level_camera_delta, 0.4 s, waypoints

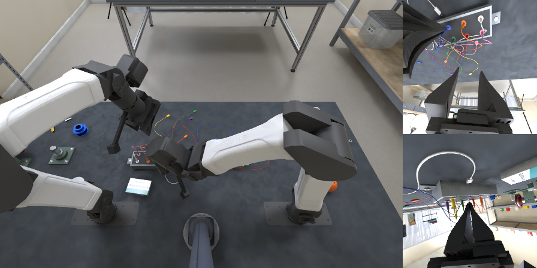R -140 586 306, -60 56 57, -70 -1 -72, 4. L -195 510 376, 15 94 30, -90 0 43, 45. Head 0 54. Camera 635, 0 81 58, 100 0 0

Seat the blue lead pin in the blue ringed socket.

R498502502502498500496 L500500500500500500500 E500500
